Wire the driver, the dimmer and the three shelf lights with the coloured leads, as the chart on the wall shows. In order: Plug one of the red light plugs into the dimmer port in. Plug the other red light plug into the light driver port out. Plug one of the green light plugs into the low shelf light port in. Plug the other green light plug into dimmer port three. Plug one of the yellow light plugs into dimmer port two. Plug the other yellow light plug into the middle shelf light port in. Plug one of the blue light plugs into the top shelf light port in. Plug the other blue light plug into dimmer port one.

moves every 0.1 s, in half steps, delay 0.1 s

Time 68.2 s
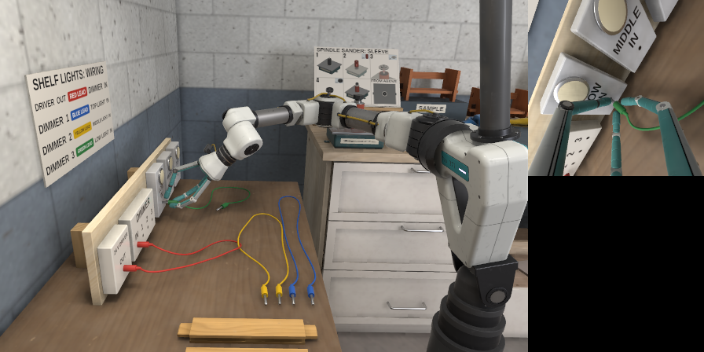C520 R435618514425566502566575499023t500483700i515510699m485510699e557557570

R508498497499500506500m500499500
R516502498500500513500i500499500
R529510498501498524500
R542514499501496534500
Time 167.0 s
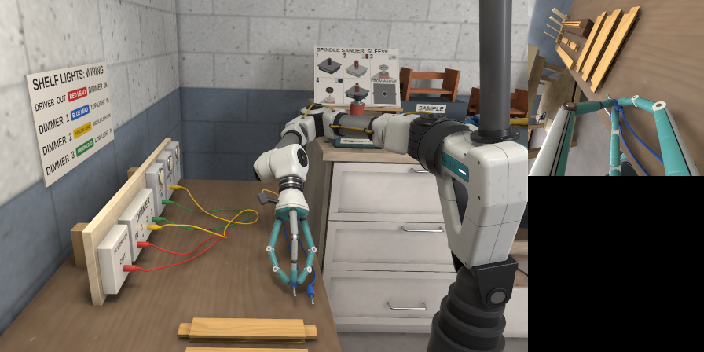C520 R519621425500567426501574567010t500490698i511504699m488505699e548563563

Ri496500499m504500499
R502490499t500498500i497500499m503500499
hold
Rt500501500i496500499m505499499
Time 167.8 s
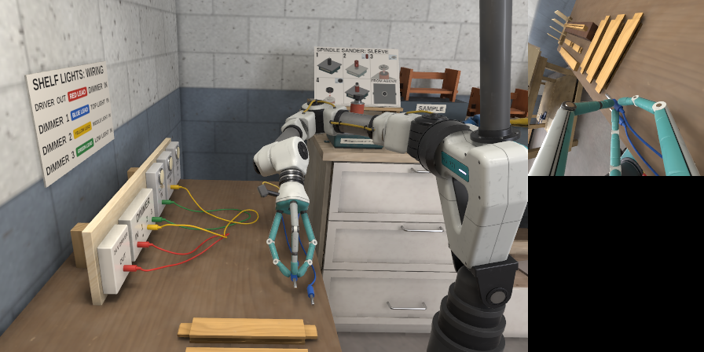C520 R519618426500567426501574567010t500490698i511504699m488505699e548562563

Rm507498498
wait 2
R499492508500502500500
R493484520500506500500
R486474541500512500500
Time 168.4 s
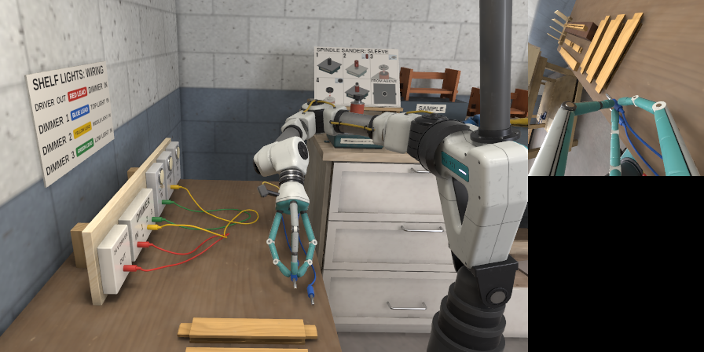C520 R519618426500567426501574567010t500490698i511504699m488505699e548562563

R479466561500518500500
R469466586500526500500
R462468606500534500500m507499498
R455478619501538502500
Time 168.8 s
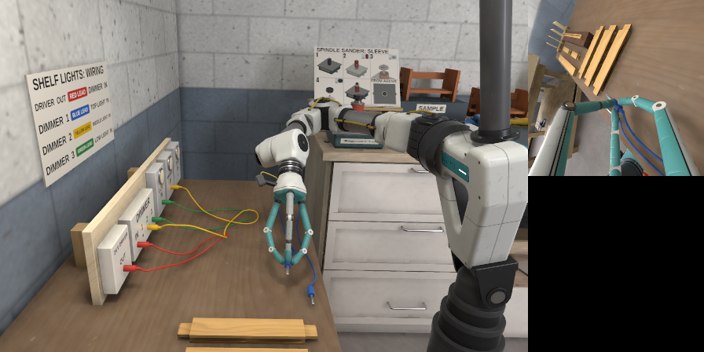C520 R515614434494567426506574566010t500490698i511504699m488505699e555560569

R452486626501540502500e614494562
R452494629503540500500e611496554
R452496629502540499500e608498547
R450498630502542499500e602502539
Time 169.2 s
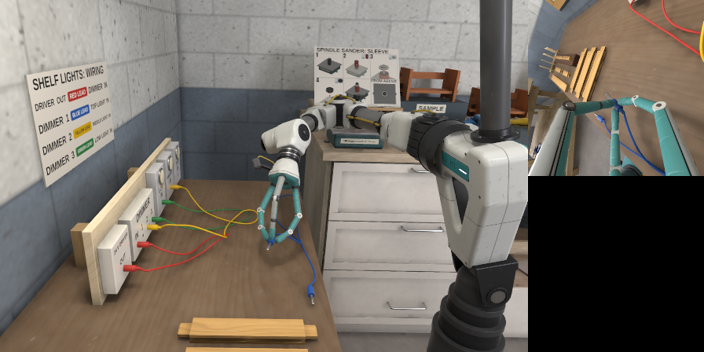C520 R506611456477567429521574564010t500490698i511504699m488505699e576559580

R449498628500542500500e597502532
R449498628501542502500
R449498628501542502500
R449496628501540502500
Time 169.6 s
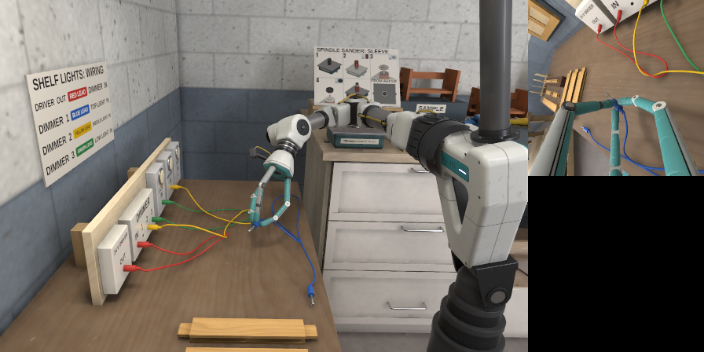C520 R498612474464567435533574558010t500490698i511504699m488505699e587559584

R451496627502540499500
R451498627502542499500
R449498626500542500500
R449498628501542502500
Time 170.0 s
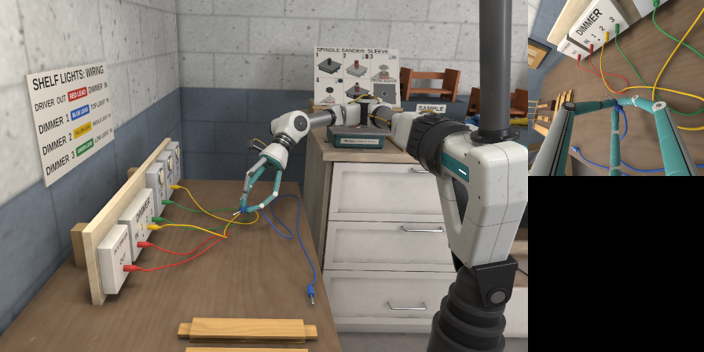C520 R489611494451567444545574550010t500490698i511504699m488505699e598560586

R448496627501542502500
R448496627501542502500
R448498627500542500500
R448496627500542500500
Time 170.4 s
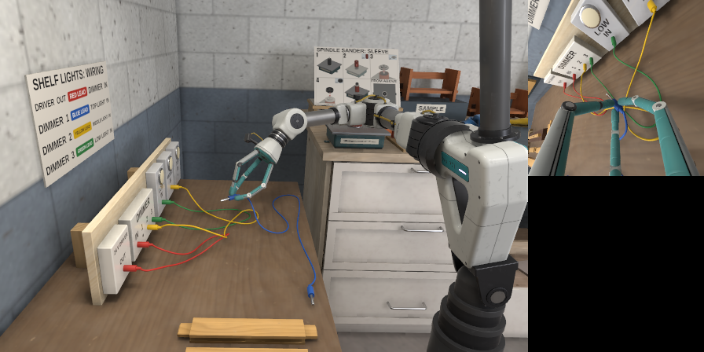C520 R481612515440567456554574539010t500490698i511504699m488505699e604560587

R448496627502542499500
R448496627503542500500
R447496625503542500500
R447496625501542502500
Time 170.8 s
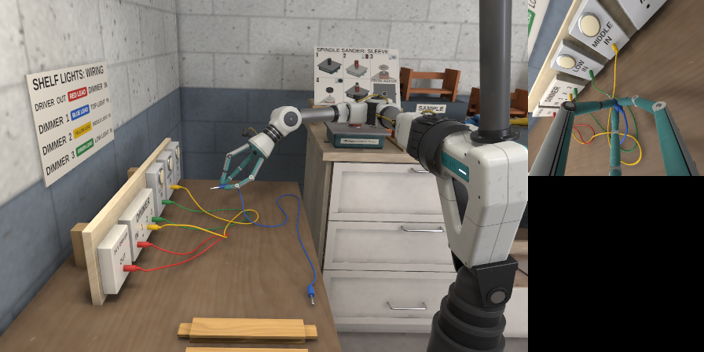C520 R472611536432567470562574527010t500490698i511504699m488505699e606560587

R445496626501542502500
R444496625501542502500i493499498
R443500620501540502500
R443510603500536500500
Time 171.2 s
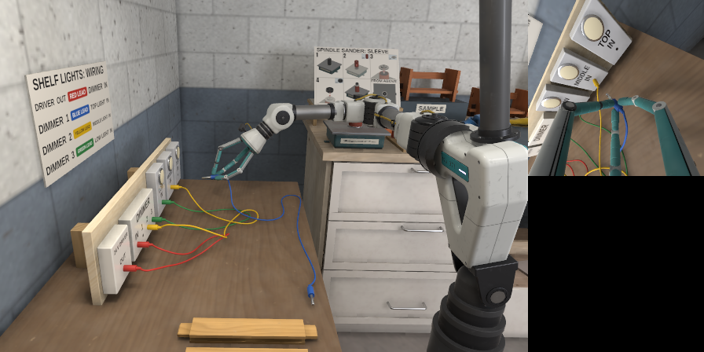C520 R462612559427567488566574511010t500490698i511504699m488505699e602560587

R444520585502528499500e451494494
R451526554503520500500
R460526530
R474522512501506502500
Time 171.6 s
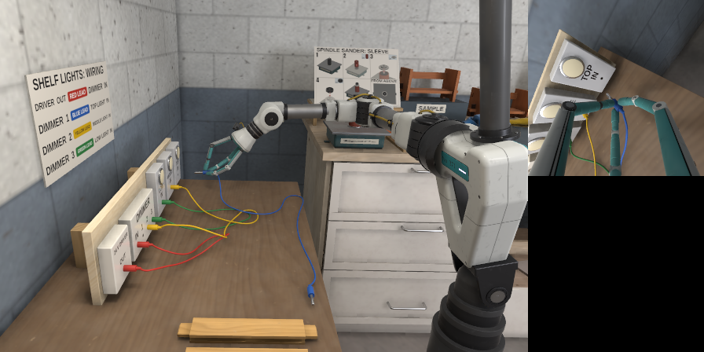C520 R453615573426567498567574501010t500490698i511504699m488505699e595559586

R484516502m508499498
hold
R498502497
Ri494498498m506498498
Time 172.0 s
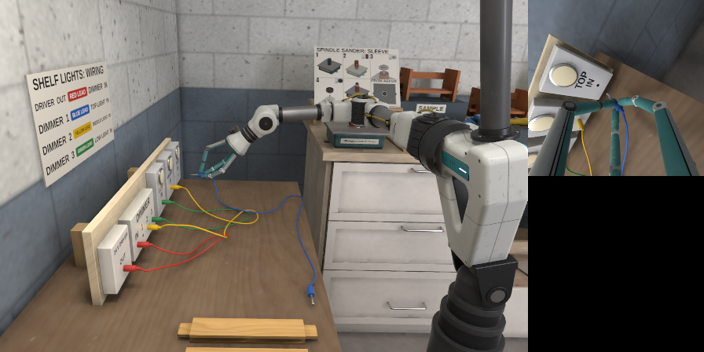C520 R450618574426567500567574500010t500490698i511504699m489505699e593559585

hold
Ri494499498
Rt500500501
hold
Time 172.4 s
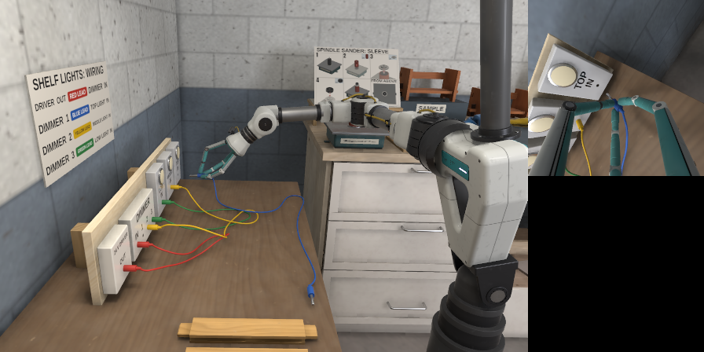C520 R450618574426567500567574500010t500490698i511504699m488505699e593559585

hold
Rt500499500i496500499m505499499
Ri497501499m504500499
Rt500498500m503500499
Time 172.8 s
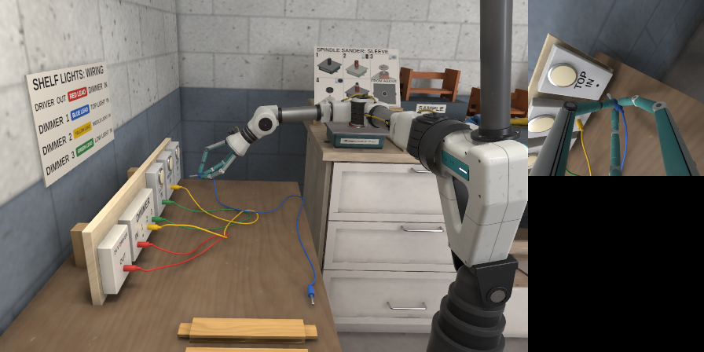C520 R450618574426567500567574500011t500490699i511504699m488505699e593559585

R502494496t500498500i498501499m502500499
Ri497500499
Rt500499501i499501501m501501500
hold
